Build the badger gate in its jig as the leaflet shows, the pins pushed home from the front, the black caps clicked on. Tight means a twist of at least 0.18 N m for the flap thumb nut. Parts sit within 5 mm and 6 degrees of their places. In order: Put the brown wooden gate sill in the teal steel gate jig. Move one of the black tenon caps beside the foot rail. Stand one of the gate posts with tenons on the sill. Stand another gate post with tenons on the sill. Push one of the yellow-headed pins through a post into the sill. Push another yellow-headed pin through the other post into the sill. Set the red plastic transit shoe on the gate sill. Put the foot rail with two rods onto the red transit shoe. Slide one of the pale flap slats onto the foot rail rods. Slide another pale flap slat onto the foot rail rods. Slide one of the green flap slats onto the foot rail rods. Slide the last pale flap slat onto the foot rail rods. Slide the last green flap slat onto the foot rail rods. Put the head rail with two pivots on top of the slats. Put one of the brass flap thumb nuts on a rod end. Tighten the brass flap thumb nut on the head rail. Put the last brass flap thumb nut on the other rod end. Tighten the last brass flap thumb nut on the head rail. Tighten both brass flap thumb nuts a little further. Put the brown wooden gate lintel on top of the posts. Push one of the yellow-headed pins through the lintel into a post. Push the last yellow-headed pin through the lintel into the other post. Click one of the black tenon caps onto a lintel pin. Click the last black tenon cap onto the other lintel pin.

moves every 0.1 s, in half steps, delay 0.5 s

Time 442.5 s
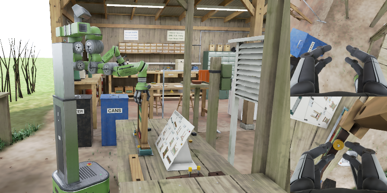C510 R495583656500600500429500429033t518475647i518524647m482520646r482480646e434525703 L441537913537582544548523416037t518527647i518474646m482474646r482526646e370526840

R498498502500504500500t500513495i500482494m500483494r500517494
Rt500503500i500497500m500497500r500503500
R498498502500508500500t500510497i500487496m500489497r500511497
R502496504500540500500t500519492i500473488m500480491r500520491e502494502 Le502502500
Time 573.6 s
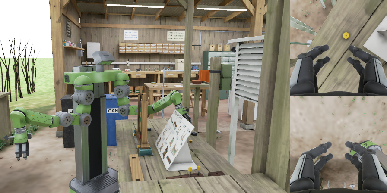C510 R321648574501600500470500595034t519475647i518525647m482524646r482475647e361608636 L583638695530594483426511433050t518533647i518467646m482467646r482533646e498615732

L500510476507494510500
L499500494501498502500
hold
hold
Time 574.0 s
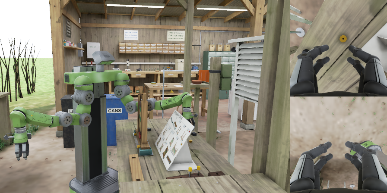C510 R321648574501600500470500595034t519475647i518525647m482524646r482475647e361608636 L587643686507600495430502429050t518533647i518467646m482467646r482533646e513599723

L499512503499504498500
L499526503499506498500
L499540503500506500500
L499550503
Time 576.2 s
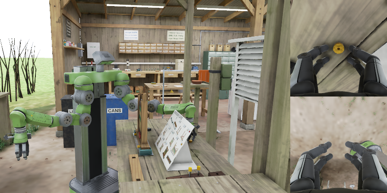C510 R321648574501600500470500595034t519475647i518525647m482524646r482475647e361608636 L587661682500600500430500429050t518533647i518467646m482467646r482533646e518601717

Lt500495500i500505500m500504500r500495500
Lt500495500i500504500m500504500r500496500
Lt500495500i500504500m500504500r500496500
Lt500499500i500505500m500504500r500496500
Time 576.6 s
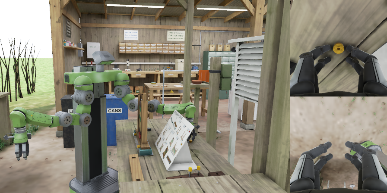C510 R321648574501600500470500595034t519475647i518525647m482524646r482475647e361608636 L587661682500600500430500429039t518527647i518472646m482472646r482528646e518601717

Li500499500m500504500r500496500
Lm500504500r500496500
Lm500504500r500496500
Lm500504501r500496501
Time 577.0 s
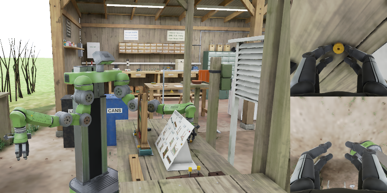C510 R321648574501600500470500595034t519475647i518525647m482524646r482475647e361608636 L587661682500600500430500429027t518521647i518478646m482477646r482522646e518601717

Lm500504500r500496500
Lm500505500r500495500
Lm500506500r500494500
Lm500505500r500495500
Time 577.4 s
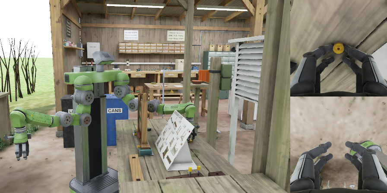C510 R321648574501600500470500595034t519475647i518525647m482524646r482475647e361608636 L587661682500600500430500429027t518520647i518478647m482482646r482518646e518601717

Lm500505500r500495500
Lm500505500r500494500
Lt500498499i500502499m500502499r500498499
Lt500491497i500511497m500509495r500491495
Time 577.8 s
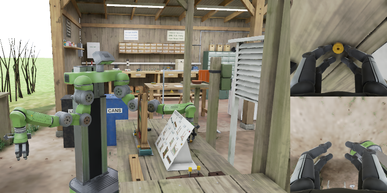C510 R321648574501600500470500595034t519475647i518525647m482524646r482475647e361608636 L587661682500600500430500429027t518520647i518477647m482486647r482513647e518601717

Lt500486495i500520494m500517491r500483491
Lt500483493i500524491m500522488r500479488
L498496501m500521489
L498488501
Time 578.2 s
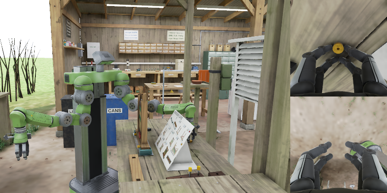C510 R321648574501600500470500595034t519475647i518525647m482524646r482475647e361608636 L587661682500600500430500429027t518520647i518477647m482492647r482507647e518601717

L499474503t500484494m500520489
L499460503
L499454503t500487495i500519493m500517491r500483491
L501456502t500492497i500512496m500510495r500490495
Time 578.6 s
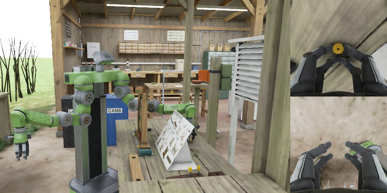C510 R321648574501600500470500595034t519475647i518525647m482524646r482475647e361608636 L587661682500600500430500429022t518518646i518479646m482495645r482505645e518601717

L501470502t500493498i500510497m500508497r500492497
L499486503
hold
Lr500491496
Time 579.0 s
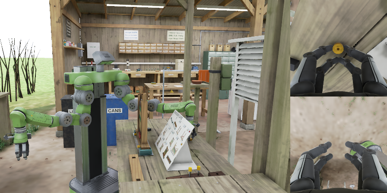C510 R321648574501600500470500595034t519475647i518525647m482524646r482475647e361608636 L587656682500600500430500429022t518517646i518479646m482495645r482505645e518599717

hold
R499496503 L498498501
R499492503 L498492501
R499486503e502484499 L499486503e500494500
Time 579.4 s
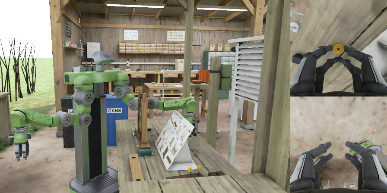C510 R321648574501600500470500595034t519475647i518525647m482524646r482475647e361608636 L587650682500600500430500429023t518518647i518479646m482494646r482506646e518595717

R499478503e502476499 L499478503e500486500
R499470503e502472499 L499472503e500474500
R501466502e502468499 L499466503e500466500
R501460502e502462499 L499460503e500462500
R499454503e500456500 L499454503e500458500
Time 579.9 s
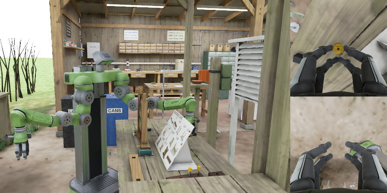C510 R321647575501600500470500595034t519475647i518525647m482524646r482475647e361607636 L587649682500600500430500429023t518518647i518479646m482494646r482506646e518594717

R499448503e499452498 L499450503e500452500
R499446503e499450498 L499446503e500448500
R499450503e501452497 L499450503e500452500
R499456503e502456499 L499456503e500456500
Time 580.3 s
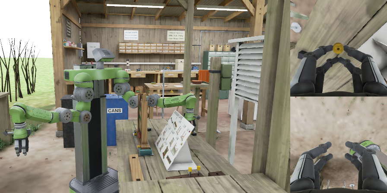C510 R321641575501600500470500595034t519475647i518525647m482524646r482475647e361601636 L587642682500600500430500429023t518518647i518479646m482494646r482506646e518589717

R500456500e502458499 L499456503e500456500
R501454502e501458497 L499456503e500456500
R499454503e502458499 L499454503e500458500
R499460503e500460500 L499458503e500460500
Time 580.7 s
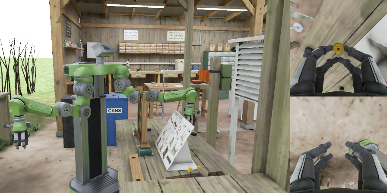C510 R321630575501600500470500595034t519475647i518525647m482524646r482475647e361591636 L587631682500600500430500429023t518518647i518479646m482494646r482506646e518579717

R499462503e502462499 L499462503e500462500
R499462503e502462499 L499462503e500462500
R499460503e502462499 L499462503e500462500
R501460502e502462499 L499460503e500462500
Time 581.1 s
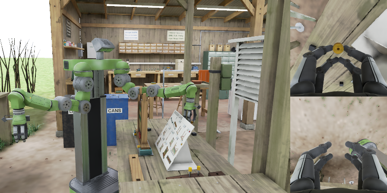C510 R321620575501600500470500595034t519475647i518525647m482524646r482475647e361581636 L587621682500600500430500429023t518518647i518479646m482494646r482506646e518569717

R501460502e502462499 L499460503e500462500
R499460503e502462499 L499460503e500460500
R499460503e500462500 L499460503e500460500
R499460503e500462500 L499460503e500462500
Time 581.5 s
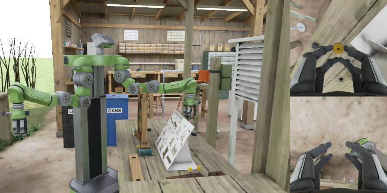C510 R321612575501600500470500595034t519475647i518525647m482524646r482475647e361572636 L587613682500600500430500429023t518518647i518479646m482494646r482506646e518561717

R499460503e502462499 L499460503e500462500
R499458503e501462497 L499460503e500460500
R499460503e502462499 L499460503e500460500
R499460503e502462499 L499460503e500462500
